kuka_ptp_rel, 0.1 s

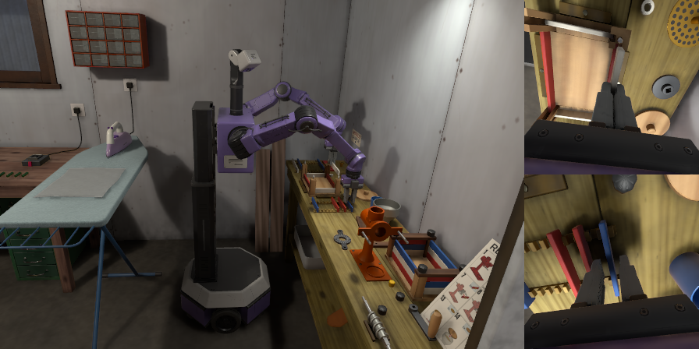R joints 123 15 19 80 -17 -59 126, 584 -235 42, 0 0 -100, 100 0 0, 24. L joints 128 -3 32 73 -5 -73 -34, 568 43 133, 0 0 -100, 100 0 0, 6. Torso joints 659. Base. Camera 11 -1675 760, 10 92 -38, 100 -9 4

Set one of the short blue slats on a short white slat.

R: PTP_REL {A1 -0.33, A2 -0.12, A3 -0.01, A4 -0.17, A5 0.09, A6 0.11, A7 -0.07}
R: GRIP(0.3)
L: PTP_REL {A1 -0.47, A2 -0.19, A3 -0.16, A4 -0.16, A5 -0.20, A6 0.44, A7 -0.12}
L: GRIP(0.3)
